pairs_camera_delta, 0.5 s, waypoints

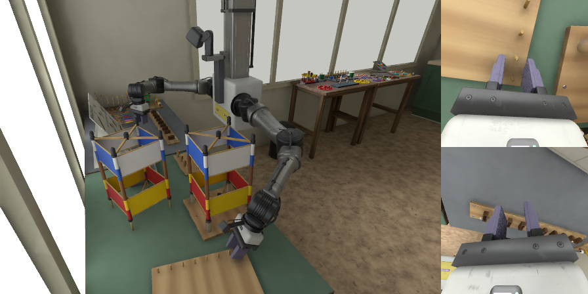R -443 -149 1390, 1 88 48, -86 -25 45, 32. L 45 317 763, -44 84 31, -29 -46 84, 32. Camera 676, -1 -87 -48

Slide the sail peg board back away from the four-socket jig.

R: position x=+0 y=+0 z=+0 rotation rx=+0.0 ry=+0.1 rz=+0.0 | L: position x=+5 y=-28 z=-16 rotation rx=+0.0 ry=+0.1 rz=+0.1 grip=+1
